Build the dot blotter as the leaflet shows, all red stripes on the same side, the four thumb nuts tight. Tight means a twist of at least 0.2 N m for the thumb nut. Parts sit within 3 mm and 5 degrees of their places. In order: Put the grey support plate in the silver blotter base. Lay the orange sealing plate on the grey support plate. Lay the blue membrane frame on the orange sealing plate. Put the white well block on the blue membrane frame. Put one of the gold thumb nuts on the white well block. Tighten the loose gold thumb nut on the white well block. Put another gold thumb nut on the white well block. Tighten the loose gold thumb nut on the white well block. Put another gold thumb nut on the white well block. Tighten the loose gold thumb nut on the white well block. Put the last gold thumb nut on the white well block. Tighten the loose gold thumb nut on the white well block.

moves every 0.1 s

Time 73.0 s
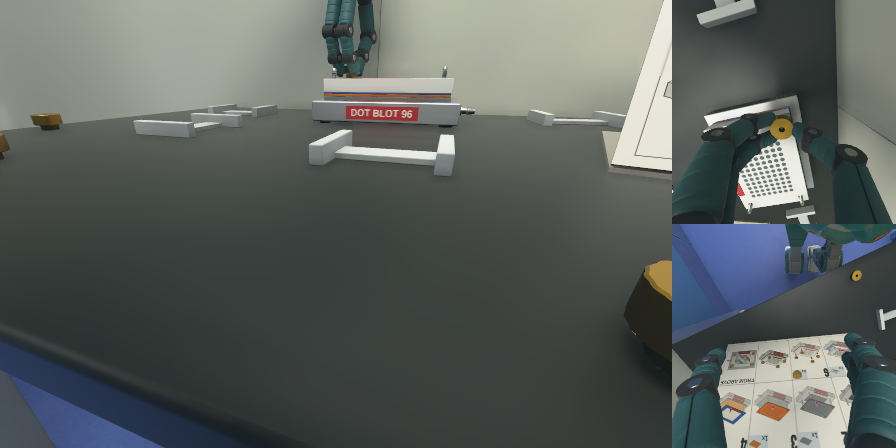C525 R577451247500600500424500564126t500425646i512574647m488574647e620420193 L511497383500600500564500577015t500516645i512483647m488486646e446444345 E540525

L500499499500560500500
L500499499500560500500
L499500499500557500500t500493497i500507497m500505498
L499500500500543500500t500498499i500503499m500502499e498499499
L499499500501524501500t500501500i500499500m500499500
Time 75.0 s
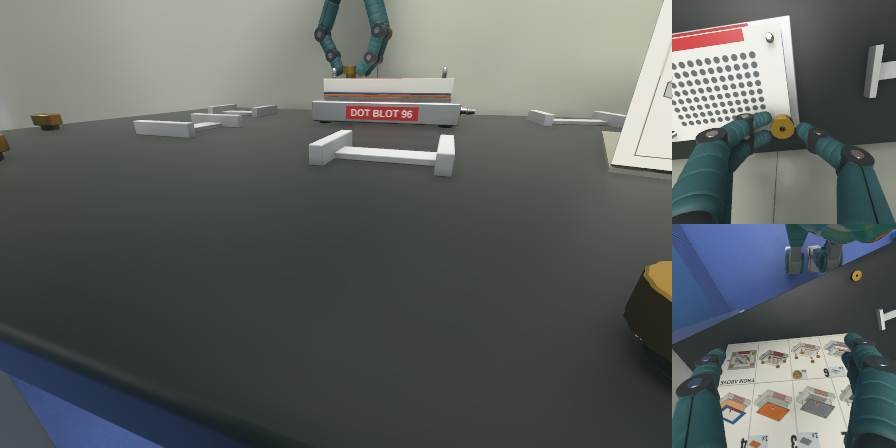C525 R577451247500600500424500564126t500425646i512574647m488574647e620420193 L510497384500600501412500547027t500522645i512478647m488479647e445442345 E540525

L499500499500444499500t500495500
L499500500500457500500t500495500i500505500m500505500
L499500500500474500500t500498499i500502499m500501499
L500500500500487500500t500495498i500505498m500503499
Lt500492496i500508497m500505498
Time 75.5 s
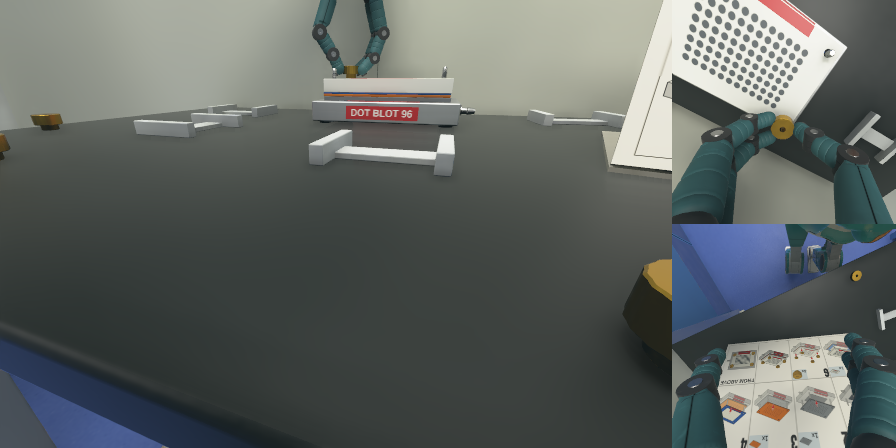C525 R577451247500600500424500564126t500425646i512574647m488574647e620420193 L510497383500600501402500481017t500518645i512483647m488484646e445442344 E540525

Lt500495498i500505498m500502499
Lt500496499
L500500501500502500500t500495498i500506498m500502499
L500500501500512500500t500494498
L500500501500524500500t500493498e500497499
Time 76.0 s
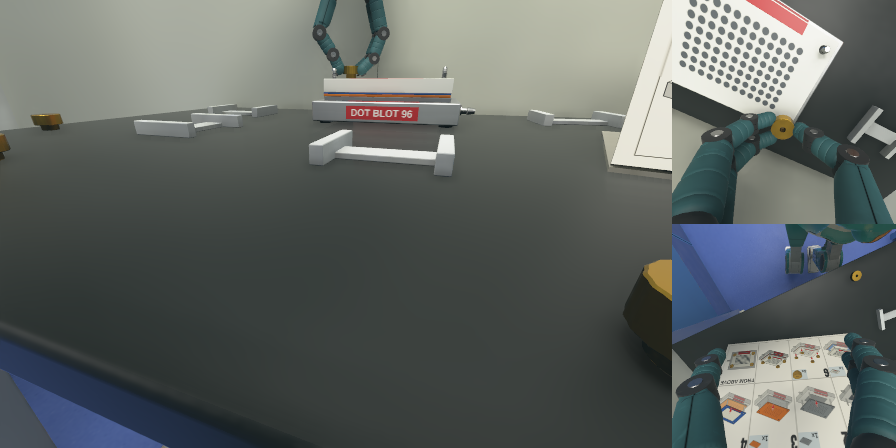C525 R577451247500600500424500564126t500425646i512574647m488574647e620420193 L510497383500600501401500489016t500517645i512483647m488485645e445442344 E540525

L500500501500540500500t500492497i500507497m500503499
L501500501500553500500t500492497i500509497m500504499
L501500501500558500500t500491497m500505499
L502500501500560501500i500510497
L502499500500560501500
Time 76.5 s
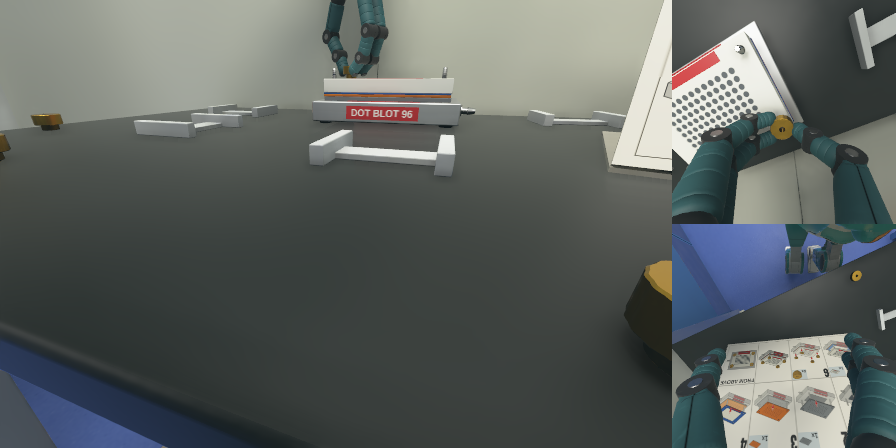C525 R577451247500600500424500564126t500425646i512574647m488574647e620420193 L510497384500600501441500581015t500517645i512483646m488486646e446443345 E540525

L502500500500560500500m500505498e501500500
L501500500500559500500
L501500500500559500500
L501500499500560501500
L501500499501559500500
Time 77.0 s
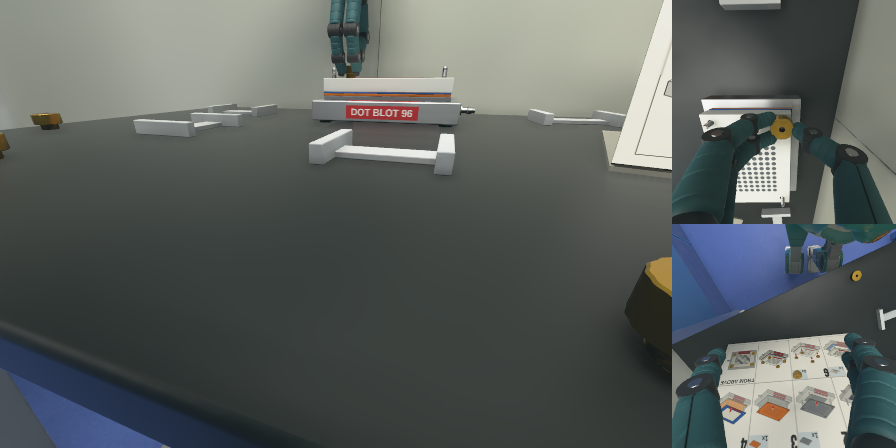C525 R577451247500600500424500564126t500425646i512574647m488574647e620420193 L511497383500600500546500589015t500516645i512483647m488485645e446444345 E540525

L501500499500560500500e499498499
L500500499500559501500
L500500499500559501500
L499500499500557500500t500493498i500507498m500504499
L499500500500543500500t500498499i500503499m500501499
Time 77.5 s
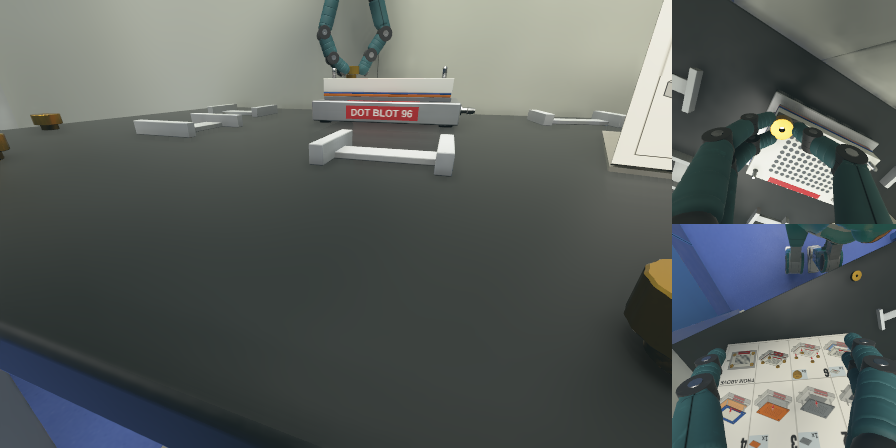C525 R577451247500600500424500564126t500425646i512574647m488574647e620420193 L511497383501600500600499504016t500517645i512483647m488485646e445445345 E540525

L500500500500525500500t500501500i500499500m500499500
L500500500500501500500t500502500i500498500m500498500
L500500501500480500500t500503500i500497500m500497500
L500500501500460500500t500504500i500496500m500496500
L501500501500447500500e501496499
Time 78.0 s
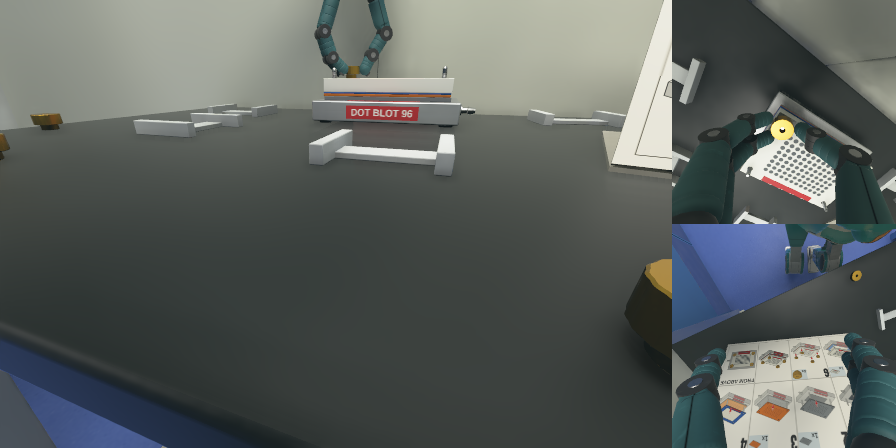C525 R577451247500600500424500564126t500425646i512574647m488574647e620420193 L511497383500600500598500522022t500520645i512480647m488482646e445445345 E540525

L501500501500442499500
L500499501500441499500t500501500m500498501
L499500501500441500500
L500500501500441500500t500501500m500498501e502495499
L500500501500440500500
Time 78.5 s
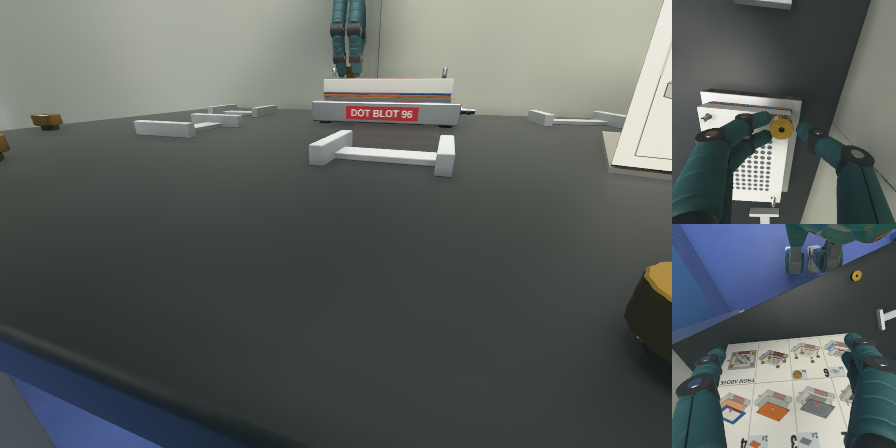C525 R577451247500600500424500564126t500425646i512574647m488574647e620420193 L511497384500600501525499597027t500522645i512478647m488479646e446443345 E540525

L499500500500440499500
L499500500500440499500
L499500501500440500500
L499500500500440500500
L499500500500441500500t500496500i500505500m500504500e499495498
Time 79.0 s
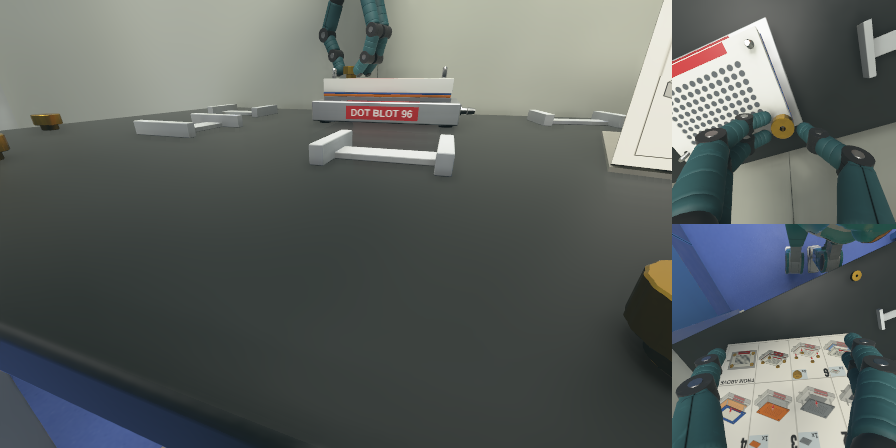C525 R577451247500600500424500564126t500425646i512574647m488574647e620420193 L510497384500600501424500566028t500523645i512478647m488479647e446443345 E540525

L498500500500441499500t500495500i500506500m500505500
L499500499500444499500t500495500m500505500
L499501499500458500500t500495500i500505500m500505500
L500500500500473500500t500498499i500502499m500501499
L500500501500487500500t500495498i500505498m500503499
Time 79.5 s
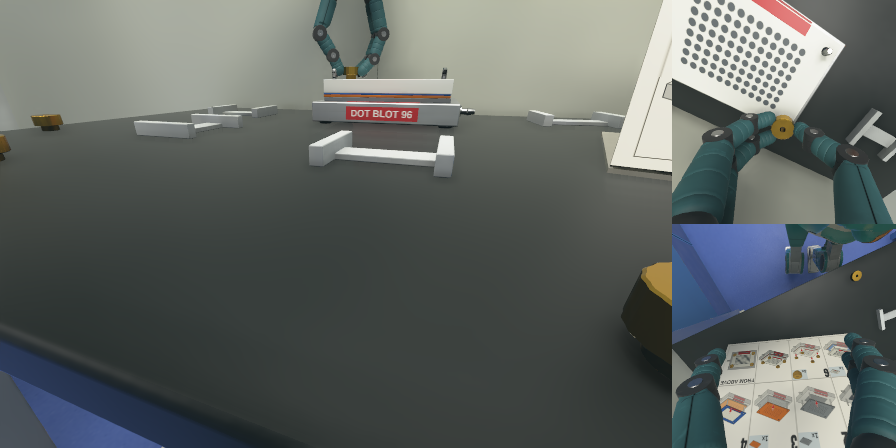C525 R577451247500600500424500564126t500425646i512574647m488574647e620420193 L510497383500600501401500485018t500518646i512483647m488484647e445442344 E540525

Lt500491496i500508496m500506497
Li500508497
Lt500491496i500508497
L500500501500502500500
L500500501500512500500
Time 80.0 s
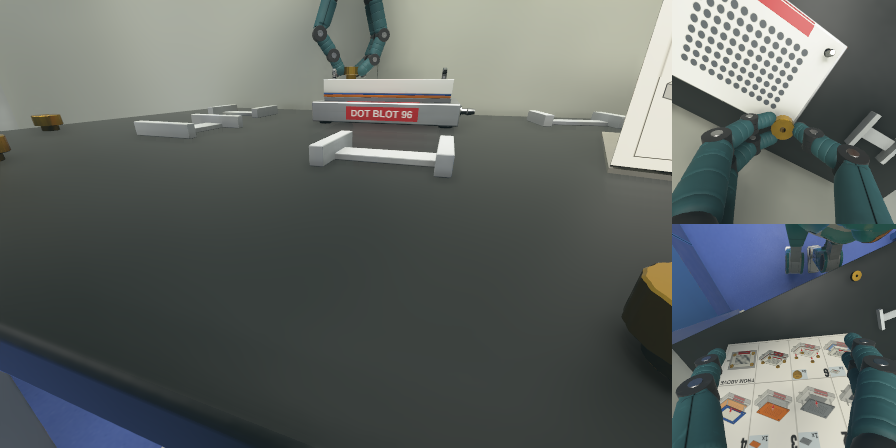C525 R577451247500600500424500564126t500425646i512574647m488574647e620420193 L510497383500600500402500482015t500517645i512483646m488486645e445442344 E540525

L500499501500525500500
L500499501500540500500e501499500
L501500501500553500500
L501500501500558500500
L501499501500559500500
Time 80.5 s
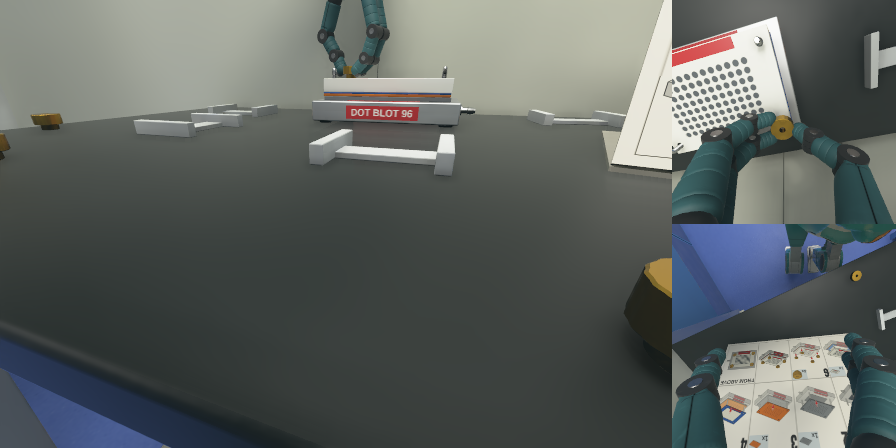C525 R577451247500600500424500564126t500425646i512574647m488574647e620420193 L510497384501600500424500565015t500517644i512483646m488486645e445442345 E540525

L501499501501559501500
L502500500501560501500e501499500
L502499500500559500500
L501499500500559500500
L501500499500560500500
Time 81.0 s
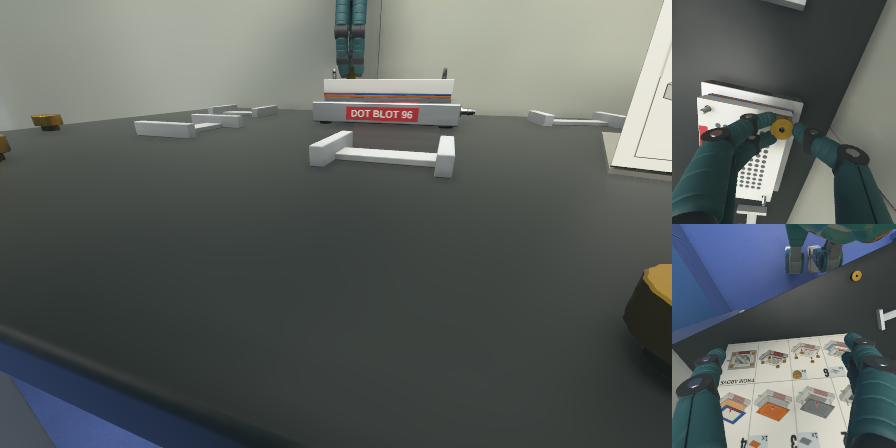C525 R577451247500600500424500564126t500425646i512574647m488574647e620420193 L511497383501600501525499597015t500517644i512483646m488486645e446444345 E540525

L501499499500559501500
L501499499500559501500e500499499
L500500499500560500500
L500499499500560500500
L500499499500557500500t500494498i500507498m500504499
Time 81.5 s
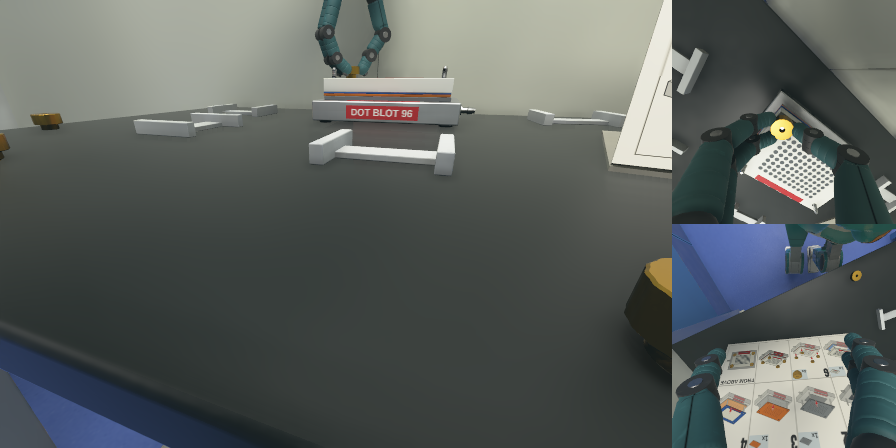C525 R577451247500600500424500564126t500425646i512574647m488574647e620420193 L511497383500600500598500521015t500517644i512483646m488486645e446445345 E540525

L500499499500543500500t500498500i500502500m500501500
L500499500500524500500t500501500i500499500m500499500
L500500500500501500500t500502500i500498500m500498500
L500500501500480500500t500503500i500497500m500497500
L500500501500460500500e500497499
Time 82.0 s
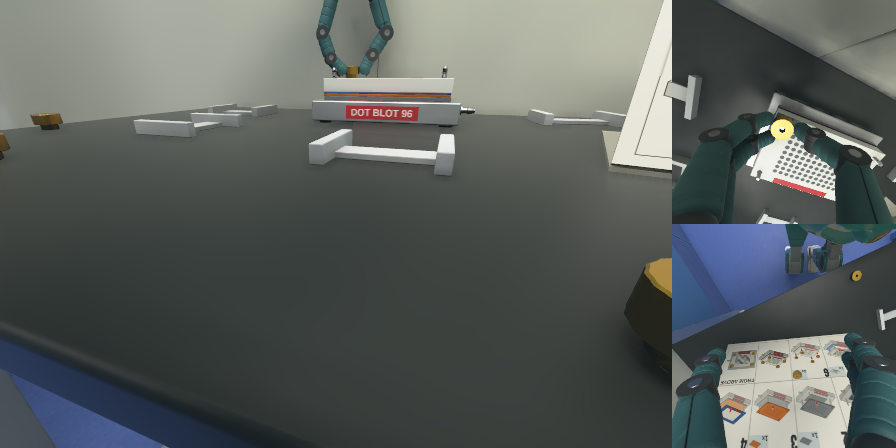C525 R577451247500600500424500564126t500425646i512574647m488574647e620420193 L511497383500600500599500512021t500520645i512480647m488483646e445445345 E540525

L501500501500447500500t500502500m500498500
L500500501500442500500t500500499
L500501501500441500500e500497499
L500500501500441500500t500501500i500499500m500499500
L500499501501440499500t500502501m500498501
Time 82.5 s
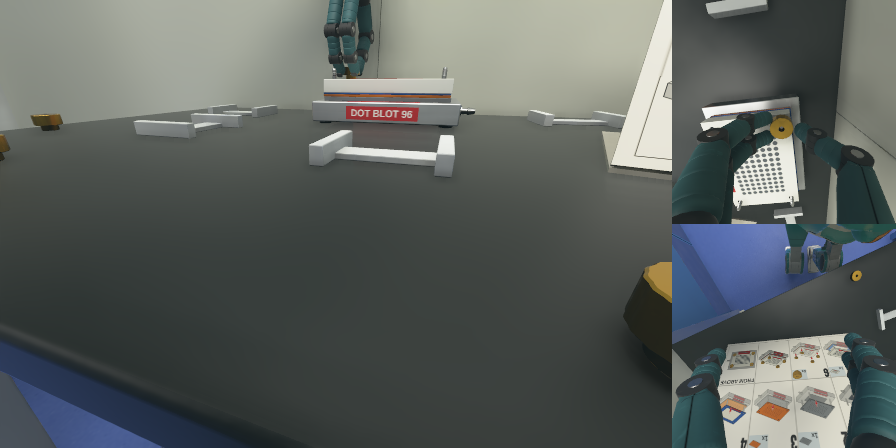C525 R577451247500600500424500564126t500425646i512574647m488574647e620420193 L511497383500600500546500589023t500520644i512479647m488481646e446444345 E540525

L499501501500441499500
L499501501500440500500t500502501m500498501e501496499
L499500500500441500500
L499499500500440499500
L498500500500441499500m500499500
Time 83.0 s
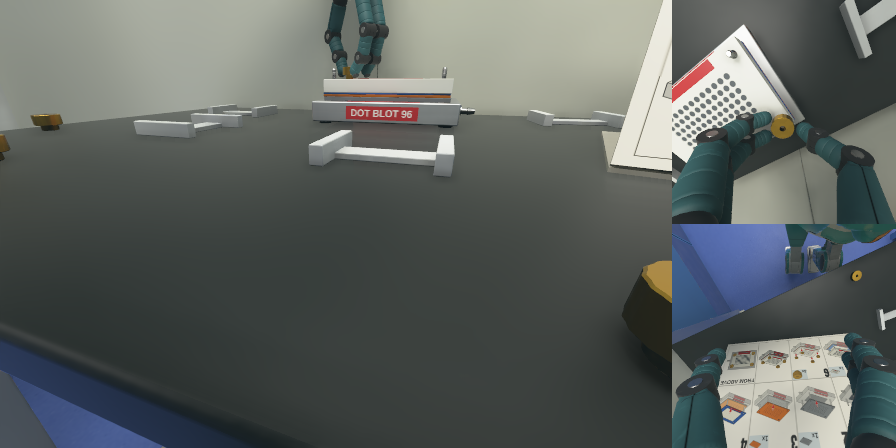C525 R577451247500600500424500564126t500425646i512574647m488574647e620420193 L510497384501600501432500573027t500523645i512478647m488479647e445443345 E540525

L498500500500440500500t500496500i500505500m500505500
L499500500500440500500t500495500i500506500e501496499
L499500499500444500500t500495500m500506500
L500500499500458499500t500495500i500501500m500505500
L500500500500474499500t500498499i500503499m500502499
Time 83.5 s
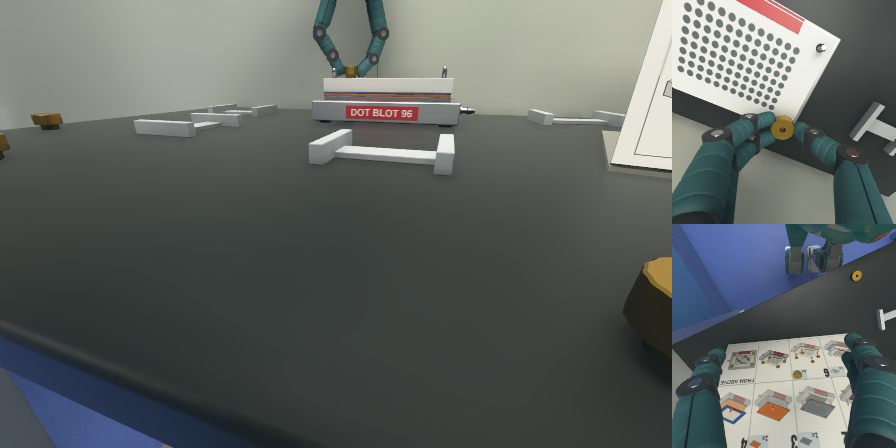C525 R577451247500600500424500564126t500425646i512574647m488574647e620420193 L510497383500600501400500493018t500518646i512483647m488484647e445442344 E540525

L500500501500488500500t500494498i500506498m500504498
L500500501500497500500t500493497i500507497m500504498
Li500507497m500504498
Lt500492496i500507497m500505498
L500500501500502500500t500488495i500510496m500507497
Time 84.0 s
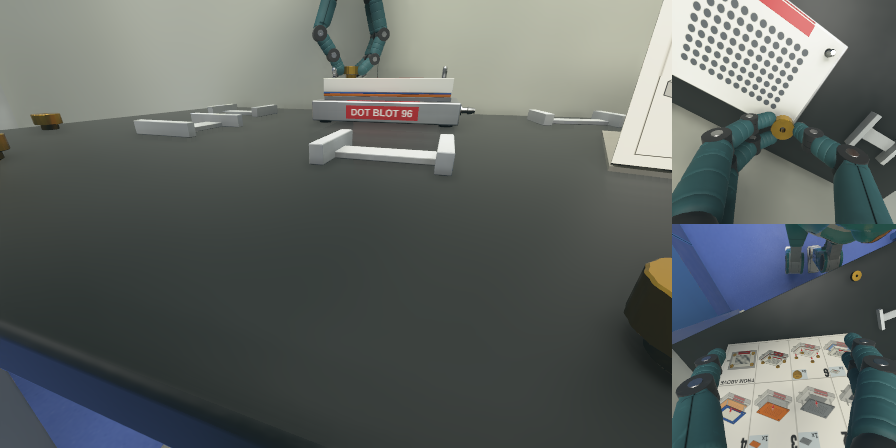C525 R577451247500600500424500564126t500425646i512574647m488574647e620420193 L510497383500600501402500482016t500517645i512483647m488486646e445442344 E540525

L500499501500511500500t500480490i500517493m500514494
L500499501500524500500t500474486i500522490m500519491
L501499501500540500500i500523490e501499500
L501499501500553500500t500474486
L501499501500559500500m500518492
